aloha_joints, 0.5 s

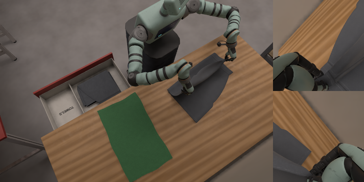R joints 87 62 -35 101 115 -127 95, 584 -215 370, -15 0 -99, 99 -1 -15, 0, tips 14 24 104, 17 36 103, 4 37 105. L joints 69 66 -34 116 99 -113 94, 549 221 266, -13 0 -99, -99 0 13, 0, tips 12 -31 105, 18 -44 106, 3 -44 105. Torso joints 131. Base. Camera 798 -687 1424, -34 21 -92, 58 81 -3
[1.206, 1.151, -0.598, 2.029, 1.730, -1.981, 1.635, 0.00, 0.012, -0.031, 0.105, 0.018, -0.044, 0.106, 0.003, -0.044, 0.105, 1.522, 1.088, -0.614, 1.762, 2.005, -2.223, 1.659, 0.00, 0.014, 0.024, 0.104, 0.017, 0.036, 0.103, 0.004, 0.037, 0.105, 0.131, 0.000, 0.000, 0.000]

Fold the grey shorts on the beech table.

[1.216, 1.113, -0.623, 1.947, 1.741, -1.982, 1.595, 0.00, 0.018, -0.069, 0.083, 0.015, -0.019, 0.092, 0.004, -0.031, 0.098, 1.456, 0.958, -0.584, 1.606, 1.788, -2.134, 1.488, 0.00, 0.018, 0.059, 0.087, 0.014, 0.016, 0.090, 0.005, 0.026, 0.098, 0.131, 0.000, 0.000, 0.000]
